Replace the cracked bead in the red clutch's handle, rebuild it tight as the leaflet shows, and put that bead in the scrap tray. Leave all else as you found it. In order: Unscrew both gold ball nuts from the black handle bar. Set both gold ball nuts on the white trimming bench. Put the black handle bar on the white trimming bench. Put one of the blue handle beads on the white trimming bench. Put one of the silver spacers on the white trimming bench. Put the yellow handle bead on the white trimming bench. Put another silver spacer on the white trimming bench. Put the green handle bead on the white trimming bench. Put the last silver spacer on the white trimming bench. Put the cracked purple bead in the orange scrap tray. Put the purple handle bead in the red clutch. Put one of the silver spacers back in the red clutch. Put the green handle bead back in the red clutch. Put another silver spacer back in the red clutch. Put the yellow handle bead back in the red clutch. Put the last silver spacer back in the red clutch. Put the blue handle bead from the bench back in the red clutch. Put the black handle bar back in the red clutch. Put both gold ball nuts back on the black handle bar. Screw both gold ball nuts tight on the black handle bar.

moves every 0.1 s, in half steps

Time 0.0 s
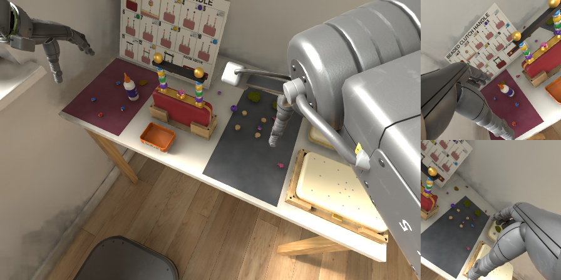C560 R532568303500600500540500592080t513490603i518589604m503590605r489590602l476588586e531522206 L429588350500600500460500408080t513510603i518411604m503410605r489410602l476412586e344532322

R499498498 L499498498
R499494498 L499494498
R499480498e499480503 L499480498e501482502
R496462497e499462503 L497462499e500464500
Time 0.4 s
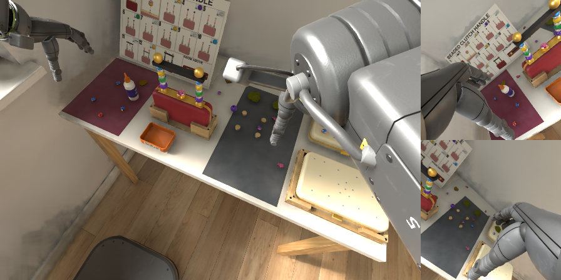C560 R532567303499600500540500592080t513490603i518589604m503590605r489590602l476588586e531522206 L429587350500600500460500408080t513510603i518411604m503410605r489410602l476412586e344531321

R496444497e499448503 L496444497e500450500
R496438497e499444503 L496438497e500446500
R499438498e499444503 L498438496e502446499
R499442498e499446503 L499444498e503446501
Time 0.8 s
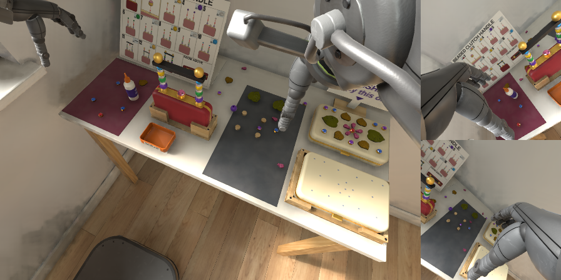C560 R532556303500600500540500592080t513490603i518589604m503590605r489590602l476588586e531512206 L429575350500600500460500408080t513510603i518411604m503410605r489410602l476412586e344522321

R499450498e499448503 L499450498e503450501
R497462499e502454504 L499464498e502456504
Re502470504 L497480499
hold
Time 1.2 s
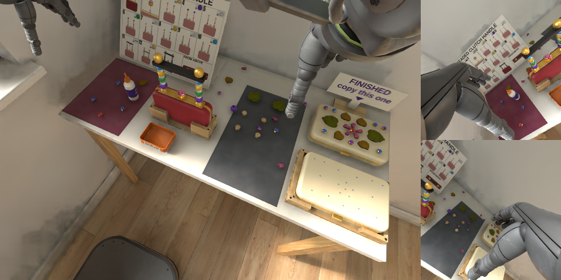C560 R531550303500600500540500592080t513490603i518589604m503590605r489590602l476588586e531505206 L429570350500600500460500408080t513510603i518411604m503410605r489410602l476412586e344514322

hold
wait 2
R498498496
hold
B505498499
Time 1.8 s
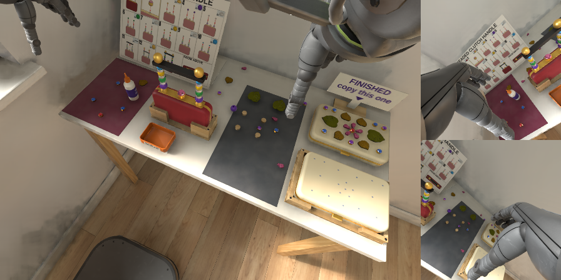C560 R532550303500600500540500592080t513490603i518589604m503590605r489590602l476588586e531504206 L429570350500600500460500408080t513510603i518411604m503410605r489410602l476412586e344514322

B516493498
B529487498
B539482497
B545480496
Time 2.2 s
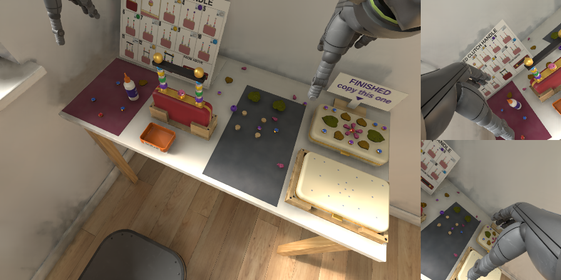C560 R542550312500600500540500591080t513490603i518589604m503590605r489590602l476588586e539504214 L440570359500600500460500408080t513510603i518411604m503410605r489410602l476412586e353514330

B545480495
B541482496
B532485497
B520491498
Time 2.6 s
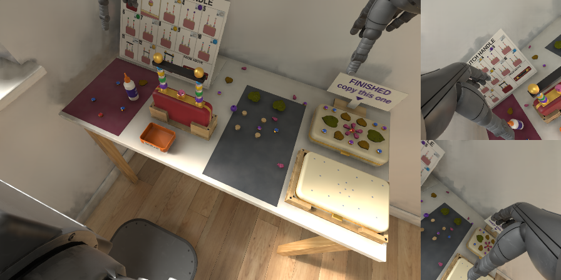C560 R558551323499600500541501591080t513490603i518589604m503590605r489590602l476588586e553505224 L456570371500600500459499409080t513510603i518411604m503410605r489410602l476412586e368514343

hold
hold
hold
hold
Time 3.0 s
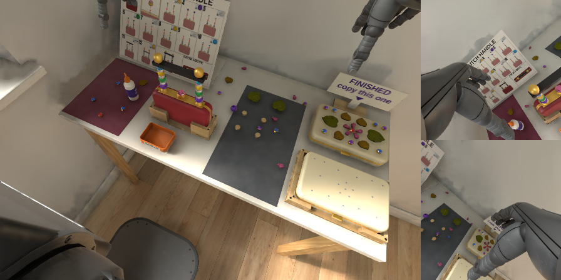C560 R556550322500600500541500591080t513490603i518589604m503590605r489590602l476588586e555504225 L454569370500600500459500409080t513510603i518411604m503410605r489410602l476412586e370514345

hold
hold
hold
hold
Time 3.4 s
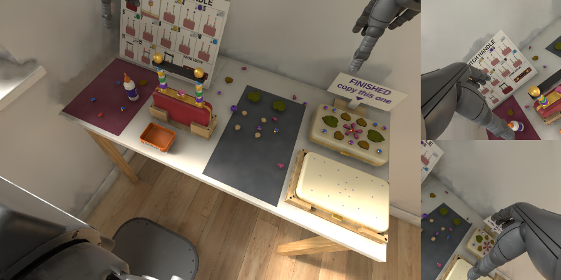C560 R558551323499600500541501591080t513490603i518589604m503590605r489590602l476588586e555504226 L456570372500600500459500409080t513510603i518411604m503410605r489410602l476412586e370514345

hold
hold
hold
hold
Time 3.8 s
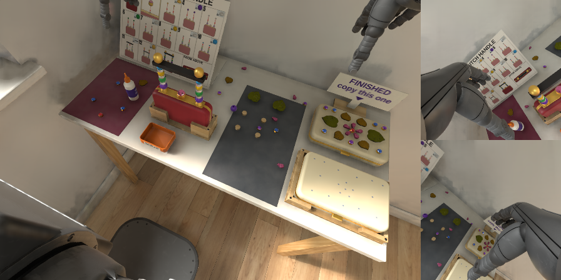C560 R557550323500600500541500591080t513490603i518589604m503590605r489590602l476588586e555504226 L455570371500600500459500409080t513510603i518411604m503410605r489410602l476412586e370514345

hold
R498498497501502502500
R497496495505506509500
R496494493512514521500e501506486
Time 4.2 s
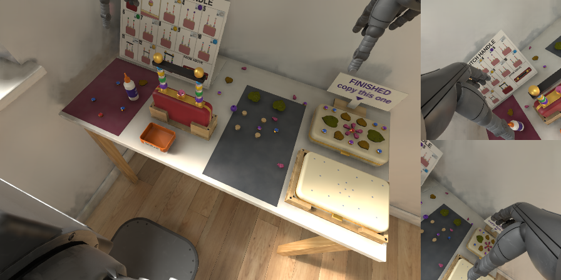C560 R557550323498600501543500591080t513490603i518589604m503590605r489590602l476588586e555505225 L455570371500600500459500409080t513510603i518411604m503410605r489410602l476412586e370514345

R495492491518524536500e503512473
R495486491527534553500e505520463
R492478490534544570500e509532454
R492470493540554590500e509544447
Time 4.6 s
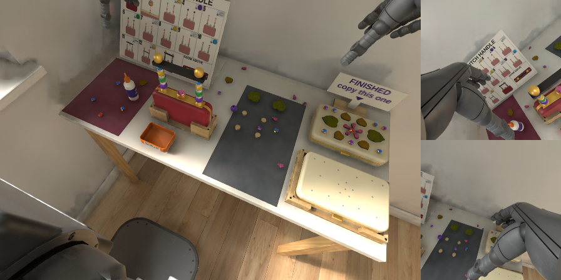C560 R556548322472594518558502582080t513490603i518589604m503590605r489590602l476588586e556508219 L455570371500600500459500409080t513510603i518411604m503410605r489410602l476412586e370514345

R492458498545560610500e512556443
R497446502549564630500e513568445
R501434506550564648500e516580450
R510428510549562667500e519594460
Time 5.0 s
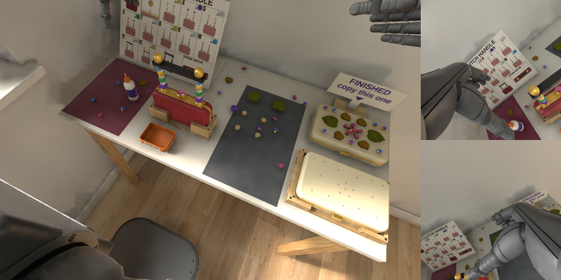C560 R554536324430535563572538558080t513490603i518589604m503590605r489590602l476588586e558519209 L455570371500600500459500409080t513510603i518411604m503410605r489410602l476412586e370514345

R519424514546554687500
R530430520540544704500
R534442532533532717500e528610521
R530464545522516726500e526612547
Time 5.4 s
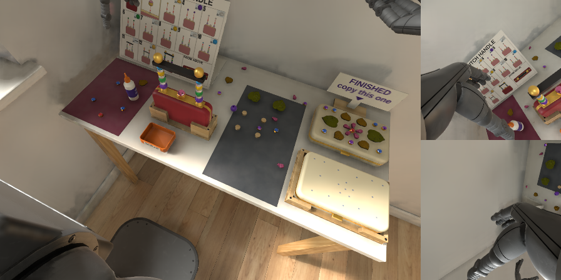C560 R561522329467445576508579561080t513490603i518589604m503590605r489590602l476588586e561537207 L456570371500600500459500409080t513510603i518411604m503410605r489410602l476412586e370514345

R513488564513502730500e529604573
R486512586500486731500e526582596
R445530603487474724500
R400546617472466714500
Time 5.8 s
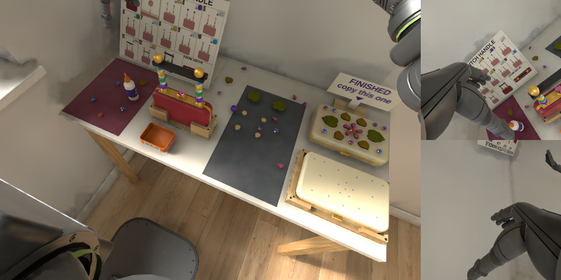C560 R561524344544454577421522557080t513490603i518589604m503590605r489590602l476588586e566552221 L456570371500600500459500409080t513510603i518411604m503410605r489410602l476412586e370514345

R358556615456464701500e510498638
R324566604442466683500e501470641
R308572579428474663500e492442635
R311580550417488644500e483422622 Le501500502
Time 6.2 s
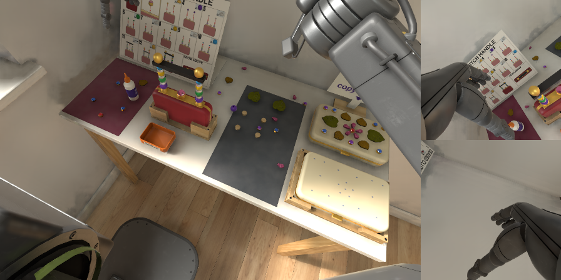C560 R532538362536534587429449549080t513490603i518589604m503590605r489590602l476588586e567550245 L455570371500600500459500409080t513510603i518411604m503410605r489410602l476412586e370514345

R331590521410504623500e474404606
R364594493408522601500e468394586
R404592471410540582500e463392566
R443586454415556565500e461394549
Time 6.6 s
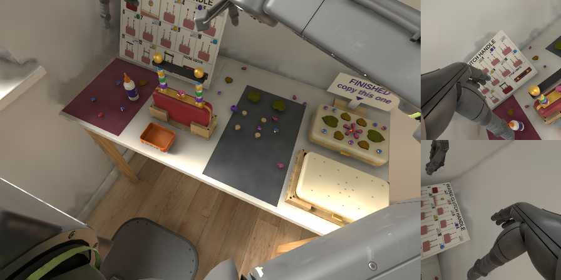C560 R509557361508586551472453584080t513490603i518589604m503590605r489590602l476588586e562534261 L455570371500600500459500409080t513510603i518411604m503410605r489410602l476412586e370514345

R475576443424566549500e459400534
R499562441434570534500e460406522
R515548441448568522500e460418515
R526532447459564513500e464430509
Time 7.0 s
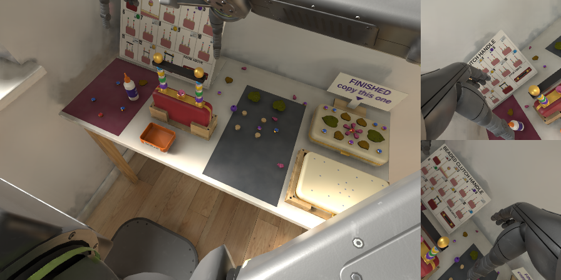C560 R509568350501599514517486598080t513490603i518589604m503590605r489590602l476588586e556518265 L455570371500600500459500409080t513510603i518411604m503410605r489410602l476412586e370514345

R527520453470556508500e469444506
R523512462477544504500e475458505
R516506475485528502500e482472505
R508502486493514499500
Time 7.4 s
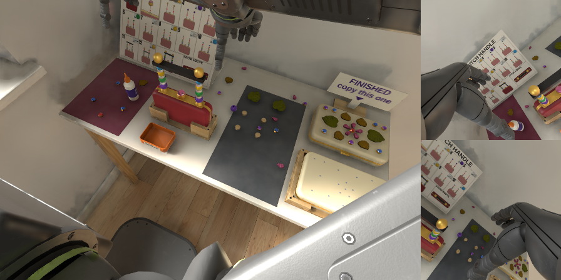C560 R513570344500600501541500591080t513490603i518589604m503590605r489590602l476588586e552509265 L455570371500600500459500409080t513510603i518411604m503410605r489410602l476412586e370514345

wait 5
R498498497
hold
R498498497
hold
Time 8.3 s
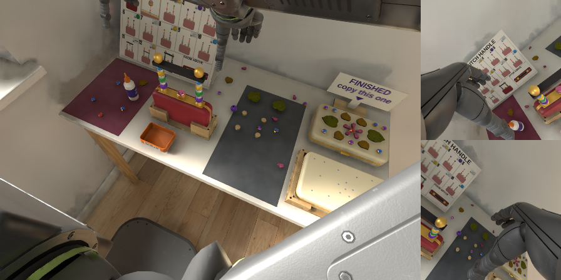C560 R513570343500600500542500591080t513490603i518589604m503590605r489590602l476588586e551509265 L455570371500600500459500409080t513510603i518411604m503410605r489410602l476412586e370514345

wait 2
Lr500503501
Li501500500m501500500r500520500l501510505
Li502500500r501549484l504536503
Lm502500500r502550462l506553484
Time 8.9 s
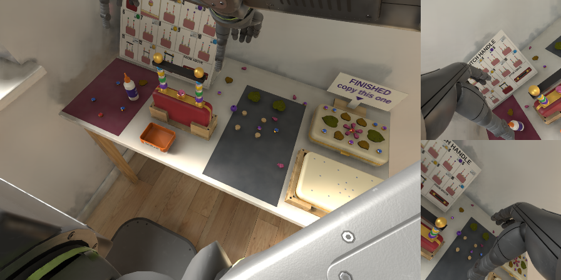C560 R513570343500600500542500591080t513490603i518589604m503590605r489590602l476588586e551509265 L455570371500600500459500409080t513510603i519411604m504410605r490448595l479438592e370514345

Lr502532458l505542461
Ll502518463
Ll501502481
Lr500500497l500499494
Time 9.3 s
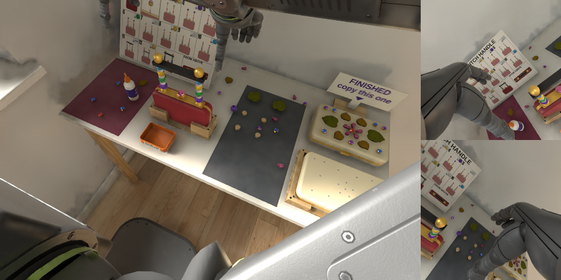C560 R513570343500600500542500591080t513490603i518589604m503590605r489590602l476588586e551509265 L455570371500600500459500409080t513511603i520411604m505411605r492467559l482468551e370514345

Lr500500498
Rr500497501 Lr500500498l500499498
Ri501500500m501500500r500480500l501490505 Lr500500498
Ri502500500r501451484l504464503
Rm502500500r502450462l506447484
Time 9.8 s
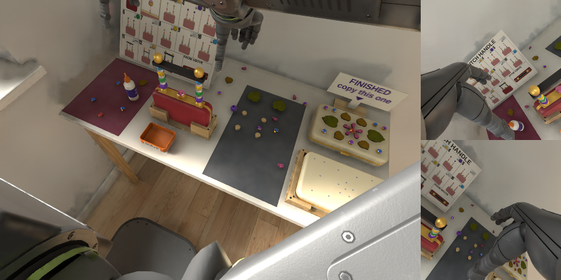C560 R513570343500600500542500591080t513490603i519589604m504590605r490552595l479562592e551509265 L455570371500600500459500409080t513511603i520411604m505411605r492467557l482467550e370514345

Rr502469456l504458462 Lr500499499
Rr501491470l502482465
Rl500499481
Rr500500496l500501493
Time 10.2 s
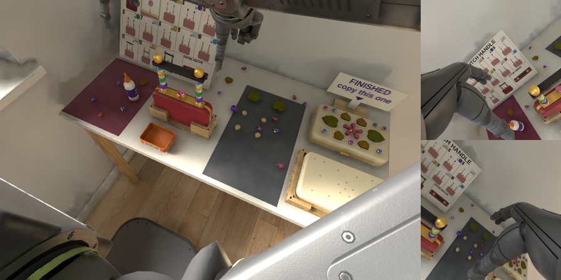C560 R513570343500600500542500591080t513489603i520589604m505590605r491533557l482533553e551509265 L455570371500600500459500409080t513511603i520411604m505411605r492466556l482467550e370514345

R496502500500502500500t500503501i500493501m500496500 L501500497500504500500t500496501i500507501m500504500
R485514510500506500500t500509501i500488501m500490500l501500498 L503504498500518500500t500491501i500512501m500509500
R471528525500512500500t500511501i500486501m500488500 L508508498500534500500t500489501i500514501m500512500
R454544544500518500500t500511500i500488500m500488500 L511514499500552500500t500487500i500512500m500512500
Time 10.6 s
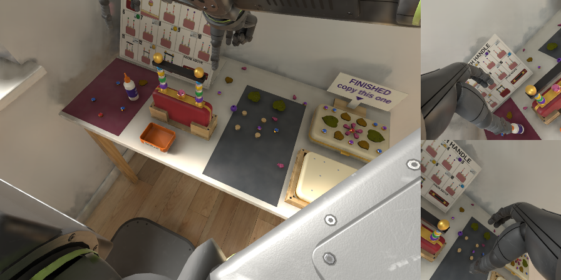C560 R510573346500600500546500589065t513499605i520575606m505579605r492534555l482533551e549509269 L456571371499600500448500415065t513501605i520425606m505421605r492466556l482467550e369515345

R441556555500522500500t500511500i500491500m500488500 L513518499500566500500t500488500i500509500m500512500
R434564559500524500500t500510500i500496500m500495500e428520602 L516520500499572498500t500495500i500504500m500505500
R439564555500522500500t500506500i500497500m500495500e428526593 L518520499501574497500t500495500i500503500m500505500
R455560539502518499500t500503500m500498500l500500499e443528570 L519518497501576497500t500495500m500501500
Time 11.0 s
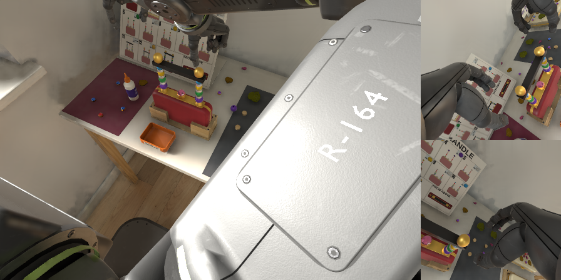C560 R501583355500600499556501583048t513509605i520569606m505571605r492534555l482533551e539512285 L459574372499600500420499439050t513492605i520431606m505429605r492466556l482467550e366521346

R473550522t500499500i501500500m500499500e466528546 L520518496501576497500t499500500i500501500
R490532506t500504500i500498500m500498500 L520518496499576498500t500498500i500501500m500502500
Rt500512499i500494499m500494499r500500498l500500499 L521520497499574498500t500490499i500505499m500506499r500500498l500500499
Rt500501500i500499500m500499500r500501500l500500501 L521520497500574500500t500499500i501500500m500501500r500500499l501500500
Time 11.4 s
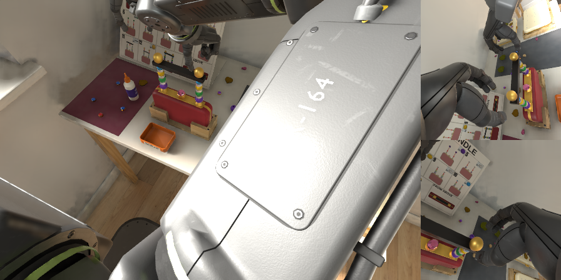C560 R497590358500600500560500580037t513516604i520564605m505566605r492534554l482533549e534515291 L463578371500600499401499486038t513485604i520435605m505434605r492466555l482467550e368527349

Ri500502500r500500501l500500501 L521520497502574499500i500498500m500499500r500500501l500500501
Rr500500501 L521520497501576497500i500497500m500498500r500500501l500500501e548540524
L520520498501576497500
L520520496499576498500
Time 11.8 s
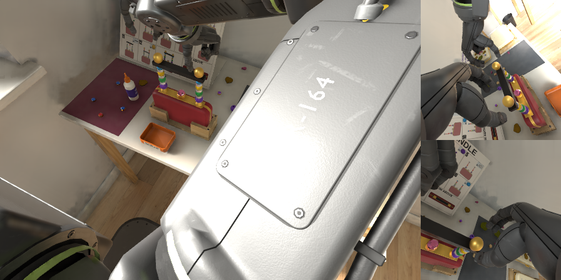C560 R497590358500600500560500580044t513511605i520568605m505568605r492534556l482533550e534515291 L466582372500600500405500530044t512489605i520432605m505432605r492466556l482467550e375534353

L520520496500576500500
L520522496500574500500
L519526497502568499500e573526512
L514532497502554499500e561518507
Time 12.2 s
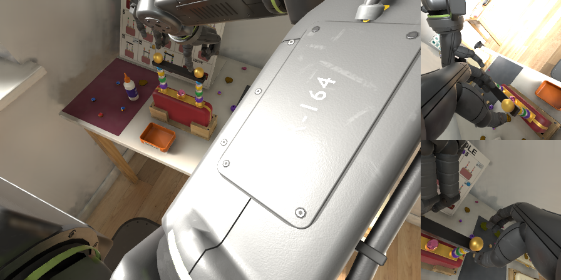C560 R497590358500600500560500580044t513511605i520568605m505568605r492534556l482533550e534515291 L469586371500600500426501567044t512489605i520432605m505432605r492466556l482467550e386540356

L510534497500536500500e545508503
R499498498 L505522497500518500500e529506502
L501510497
hold
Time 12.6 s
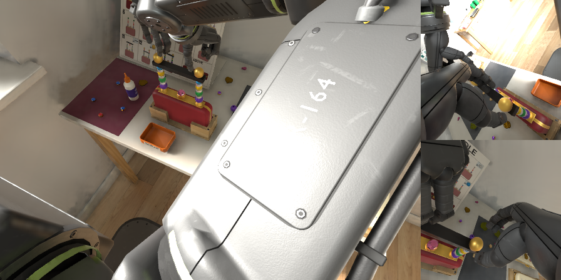C560 R497590358500600500560500580044t513511605i520568605m505568605r492534556l482533550e534515291 L470590371500600499434501575044t512489605i520432605m505432605r492466556l482467550e392541356

hold
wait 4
R501498497 L500496496
hold
hold
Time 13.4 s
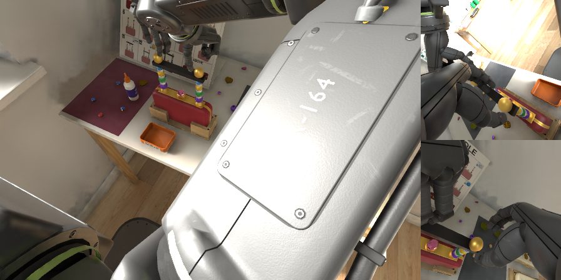C560 R497590358500600500560500580044t513511605i520568605m505568605r492534556l482533550e534515291 L470590371500600499434501575044t512489605i520432605m505432605r492466556l482467550e392541356

R501500497
hold
hold
R501508497t500502500i500499500m500499500 L500508496t500498500i500501500m500501500
R501518497t500508500i500493500m500493500 L500518496t500493500i500507500m500506500
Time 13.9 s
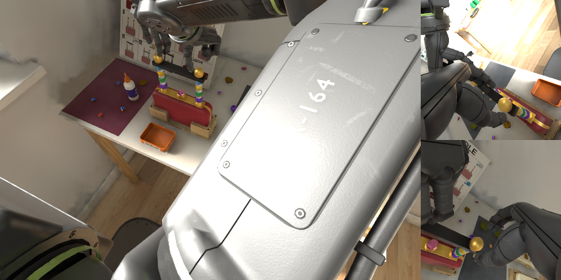C560 R498590358500600500560500580044t513511605i520568605m505568605r492534556l482533550e534515291 L470590371500600500434501575044t512489605i520432605m505432605r492466556l482467550e392541356

R503526496t500513500i500488500m500488500 L501526497t500487500i500512500m500512500
R503528496t500512500i500488500m500488500 L501528497t500488500i500512500m500511500
R501526497t500504499i500498499m500498499l500500499 L501528497t500498500i500501500m500501500
R500526496t501510497i499495499m500495498r500500498l500500498 L501526497t501491498i500504499m500504499r500500498l500500499
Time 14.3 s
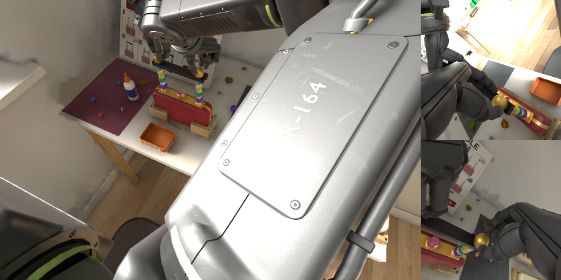C560 R498595358500600500560500580021t513523604i520557605m505557605r492534555l482533550e535518292 L470595371500600499434501575023t512478605i520442605m505441605r492466556l482467550e392544356

R499522498t499500500i500499500m500499500r500501500l501500500 L499524498t500498500i500503500m500504500r500500499
R501520497t500505499i500496500m500496500r500500499l501500500 L498522497t501493498i500505499m500504499
R501518497i500496499r500500499l500500499 Lt501486495i499506498m500505498r500500498l501500498
Rt501508498i499495499m500496499r500500498l500500498 L501510497t502478492i498509497m499508496
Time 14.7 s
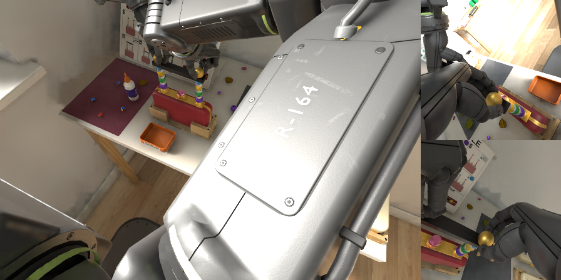C560 R498598358500600500560500580019t513524604i520556605m505555605r492534554l482533549e535520293 L470598371500600500434501575017t513476604i520446604m506445604r492466554l482467549e392546356

R501506497501498502500t501510498i499494499r500500498l500500498 L502504499501498502500r500500498l501500498
Rt502511497i499494498m500495498r500500498l501500498 Li499508498m499509497r500500498l501500498
R501500497500496500500t502512497i499493498r500500498 L503502496501496502500r500500498
R501502497500488500500i499492498m499494498l500501498e503496496 L503502498500488500500r500500498l500500498
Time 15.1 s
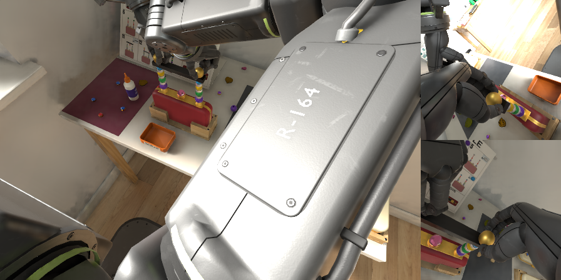C560 R498599358500600500558500581017t513525604i520556605m506555605r492534552l483533547e535521293 L470598371500600500433500574016t513475604i520447604m504445604r492466551l483467546e392546356

R502500499498450501500t502513496i499491498m499493498r500501498e502496495 L502502499500450500500r500500498l500500498e461486496
R501500497498406501500t502515496 L501502497502404499500
R500500496498372501500t502516495i499490498r500501498l500501499 L500502496503374501500r500500498l500499498
R501502493500362500500t502517494i499489497m500493497l500501499 L502500495502364499500e442418482
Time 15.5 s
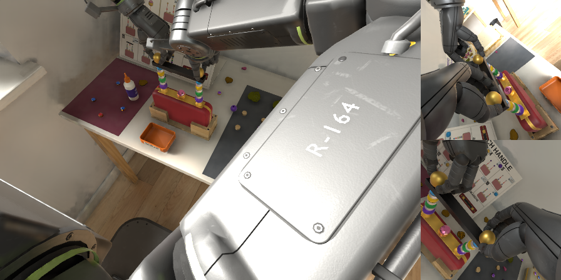C560 R498599358500600498509502600016t514527604i520557606m504554605r492535549l482534545e541519288 L470599371498600501404498529016t512475604i520447605m504446604r492467549l482466544e383541355

R503502496501372502500i498487496m500492496r500501498l500501498 L503500496500374496500e478396480
R502500499504388503500e537532475 L501500497499388494500e502404483
R501498502504400503500t500515494m501490496 L500500496498400497500r500499499l500499499
R503500501504398503500t500517494i498486496r500501499 L500502496499398498500
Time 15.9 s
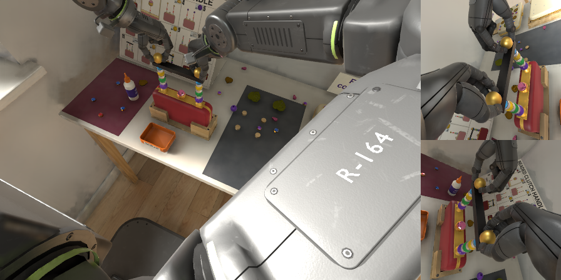C560 R498599358501600499445502584016t514526604i520556605m504554604r492536548l482535543e548523282 L470599371499600499407499463016t512475603i520446605m504445604r492466548l482466543e380526352

R502500499501388502500 L501500497502390499500
R502500499499376503500 L501500497502378499500
R501500497499366503500e466588551 L502500499503366498500t503482494i498509497m501509497r499499500
R500500496500380504500t499516494m500491497l500500499 L502500499503380498500
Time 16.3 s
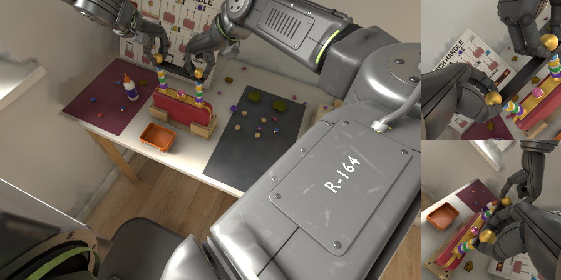C560 R498599359502600500404502526015t514527604i521556606m505554604r492536547l482535543e549541286 L470599370500600499455499411016t512474603i520446605m505445604r492465547l482465543e388524353

R500500496500420504500t499514495i497487496m500491497 L501500497504422500500
Ri497488496m500492497 L499500498503464501500
Rt500513495 Lr500499499
Rt501513496
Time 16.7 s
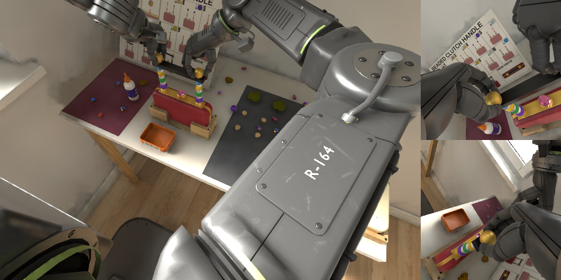C560 R498599358500600500400500502016t513526604i520556606m504555604r492536547l481535542e544545291 L471598371500600500477500403016t512474604i520446605m505445604r491465547l482465543e395525353

R500500496t501515495
Rt501513496i498490497m500493498 Lt503485495i498508498m500507497
Rt500505499i499496499m500497499 Lt501494498i499503499m500503499
R501500497500506500500t500499500i500501500m500501500 L499500498500506500500t500501500i500499500m500499500
R501500497500546500500t500499500i500501500 L499502498500544500500t500501500i500499500m500499500e465500499
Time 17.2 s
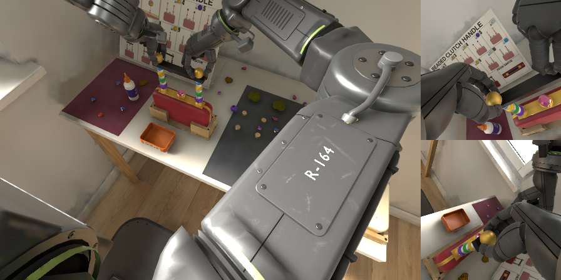C560 R498599358500600500400500503018t513525604i520557606m504555605r492536547l481535542e544545291 L471598371500600500476500403018t512476604i520445605m505444605r491464547l482465543e395525353

R501500497500592500500t500498500i500502500m500502500e543466453 L499502498500590500500t500501500i500498500m500498500
R500498496500620500500t500498500i500502500m500502500 L498500497500620500500t500502500i500498500m500498500
R499496494503628501500t500495500i499505500m500505500r500500501l500500501e524408457 L497496495499628498500t500506500i500496500m500496500r500501501l500500501
R498496497504620503500t500494500m501505500r500498503l500499503 L496496497499620498500i500496500m500496500r500501503l500501503
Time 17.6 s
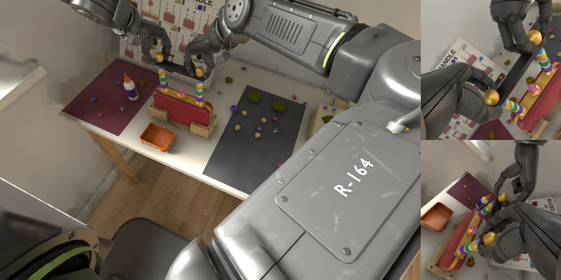C560 R498599358502600499419502558024t512522604i521557605m504560604r492536547l481535543e551536283 L470599370498600499426498432027t512478604i520438606m505438605r491464547l482465543e384525353

R500496500504606503500i499507500m501504501r500497504l501498503 L500496500500608496500t500505501i500499500m501498500l501502503e470516499
R503498501502596503500i498508500m502502501r500499504l500499503e465418508 L504496500500598496500m501500500r500501505l500501504
R504498500501596502500t500498501i498510501r500500503l500500502e480470509 L503498498500598496500i501510499
R499498498501608502500i499502500m500498500r500500504l500500504 L502498499499608498500t501500500m500502500r500501505l500500504
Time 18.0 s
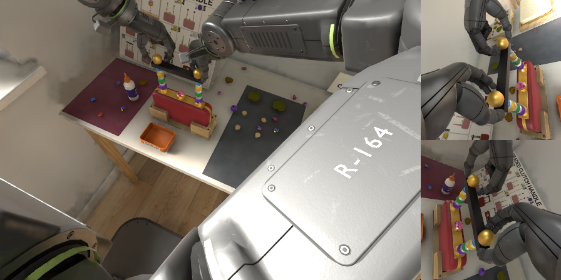C560 R498599358500600498467502594034t512517604i520564605m506564605r492534552l482534546e547521282 L470599371498600500401498487035t512483605i520436605m506436605r492466552l482467547e380530353

R497496499504622500500i500499500 L501498497499622498500i500503500r500500502l501501502
R497494502503636498500i500497500e447504557 L500498496499636498500r500500502l501501502
R497494502503636498500e425492567 L500498496498636497500
R496496500503598498500t502505499 L499498494497598495500
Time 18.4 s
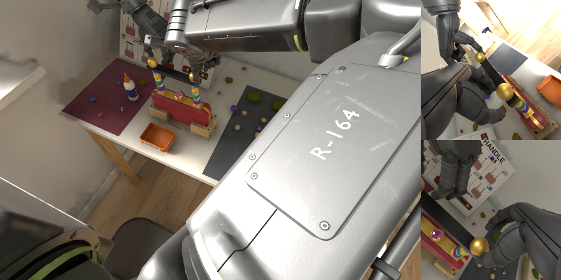C560 R498599358499600499540502591040t509510605i520562605m505562605r492534555l482533549e540522290 L471599371499600501419499558032t513483604i518439605m506438605r492466555l482468550e387543356

R496498500503552496500t505509499 L499500494498554497500
Rt508512500 Li502497500
Rt506508500
Rt501501500 L499498498501500502500
